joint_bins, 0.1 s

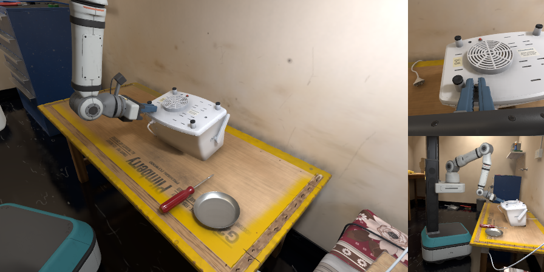R joints 54 62 129 156 81 -4, 438 -375 168, 82 -46 -33, -50 -87 -1, 7. Torso joints 368. Base. Camera -262 -711 528, 83 18 -52, 23 -97 4

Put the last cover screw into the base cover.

128 128 128 128 128 128 50 128 128 128 128
